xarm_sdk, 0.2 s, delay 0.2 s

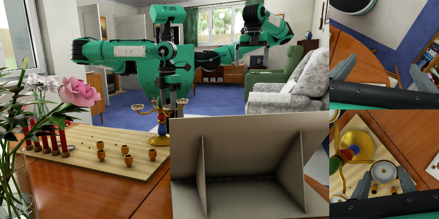R 545 49 207, 0 0 -100, 75 66 0, 52. L 352 406 344, 0 0 -100, 0 100 0, 110. Base. Camera 1427 134 427, -96 -11 -26, -10 99 -5
right.set_servo_cartesian([544.8, 49.2, 207.1, -179.9, 0.2, 131.6])
right.set_gripper_position(405)
left.set_servo_cartesian([352.1, 406.4, 343.8, -179.9, -0.1, -180.0])
left.set_gripper_position(850)
base.move(0.0, 0.0, 0.0)

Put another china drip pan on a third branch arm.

right.set_servo_cartesian([544.5, 49.0, 198.5, -179.9, 0.2, 131.6])
right.set_gripper_position(313)
